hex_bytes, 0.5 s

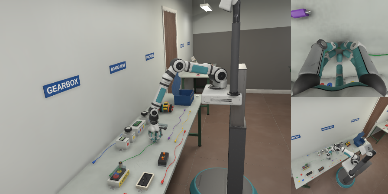R 15 827 1563, 0 100 0, -99 0 -12, 23, tips 0 -21 146, 18 -6 146, 11 15 145, -11 15 145, -18 -6 146. Base. Camera 843, -2 28 96, 100 8 0

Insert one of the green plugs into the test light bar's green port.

7FC7F57E9800800800C58800800800800800800800800800800800800800800800800800800
